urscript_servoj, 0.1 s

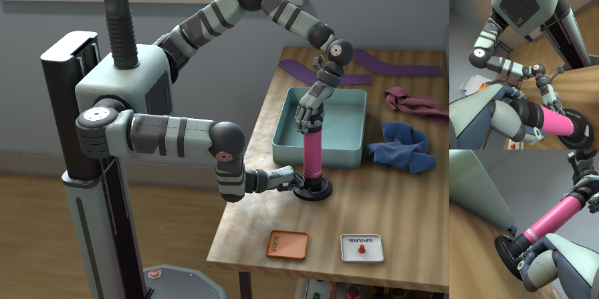R joints 90 -10 23 100 -49 74 -76, 473 104 17, 55 32 -77, 67 38 64, 0, tips 18 37 67, 14 43 105, 5 37 62, -9 34 56. L joints 130 18 24 78 -13 -74 -104, 501 126 217, 1 -1 -100, 55 83 0, 59, tips 12 -3 105, 17 -75 105, 3 -75 105, -11 -76 102. Torso joints 671. Base. Camera 831 -1401 1158, -30 79 -54, 95 31 -7
servoj([1.5763, -0.1685, 0.4092, 1.7488, -0.8607, 1.2904, -1.3253]) # right
rq_move(255) # right
set_thumb([0.018, 0.037, 0.067]) # right
set_index([0.014, 0.043, 0.105]) # right
set_middle([0.005, 0.037, 0.062]) # right
set_ring([-0.009, 0.034, 0.056]) # right
servoj([2.2670, 0.3144, 0.4107, 1.3558, -0.2342, -1.2911, -1.8208]) # left
rq_move(67) # left
set_thumb([0.012, -0.003, 0.105]) # left
set_index([0.017, -0.075, 0.105]) # left
set_middle([0.003, -0.075, 0.105]) # left
set_ring([-0.011, -0.076, 0.102]) # left
set_torso([0.671])
set_base([0.000, 0.000, 0.0000])

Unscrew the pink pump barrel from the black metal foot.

servoj([1.5668, -0.1658, 0.4108, 1.7437, -0.8509, 1.2839, -1.3247]) # right
set_thumb([0.018, 0.037, 0.068]) # right
set_index([0.015, 0.039, 0.103]) # right
set_ring([-0.009, 0.034, 0.055]) # right
servoj([2.1664, 0.1846, 0.3824, 1.1464, -0.3927, -1.5904, -2.0432]) # left
rq_move(68) # left
set_thumb([0.012, -0.004, 0.105]) # left
set_base([0.000, 0.000, 0.0003])
